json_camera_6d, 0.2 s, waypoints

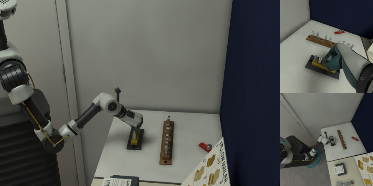R -20 164 1774, 7 61 79, 99 6 -13, 1, tips 15 37 124, 16 59 125, 7 45 62, -10 43 56, -22 42 51. Base. Camera 1081, -1 -88 -48
{"arm": {"position": [-0.020, 0.164, 1.774], "rotation": [0.132, -0.790, 0.598, 0.989, 0.065, -0.132], "gripper": 0.001, "thumb": [0.015, 0.037, 0.124], "index": [0.016, 0.059, 0.125], "middle": [0.007, 0.045, 0.062], "ring": [-0.010, 0.043, 0.056], "little": [-0.022, 0.042, 0.051]}, "base": [0.000, 0.000, 0.000]}

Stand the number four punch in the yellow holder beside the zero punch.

{"arm": {"position": [-0.020, 0.169, 1.776], "rotation": [0.132, -0.790, 0.599, 0.989, 0.065, -0.132], "gripper": 0.000, "thumb": [0.016, 0.044, 0.122], "index": [0.016, 0.052, 0.123], "middle": [0.007, 0.045, 0.062], "ring": [-0.011, 0.042, 0.056], "little": [-0.021, 0.041, 0.051]}, "base": [0.000, 0.000, 0.000]}
